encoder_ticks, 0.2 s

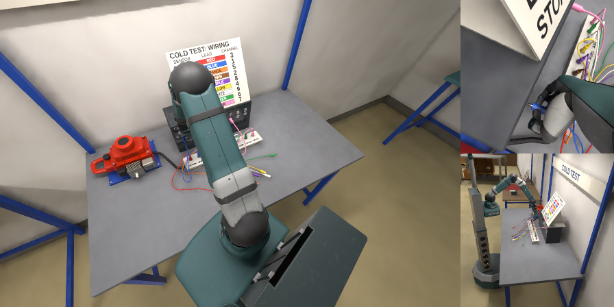R joints 18 43 103 21 107, 609 -147 120, 51 44 -74, -31 -70 -64, 1, tips 16 36 105, 19 57 107, 7 45 62. Torso joints 747. Base. Head -46 54. Camera -8 120 849, 42 -42 -81, -71 -70 0
2251,2536,3216,2287,3261,1,16,36,105,19,57,107,7,45,62,747,0,0,2048,1530,2658

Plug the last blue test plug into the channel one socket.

2251,2540,3206,2293,3266,0,20,49,97,22,43,98,7,45,62,747,0,0,2048,1531,2658
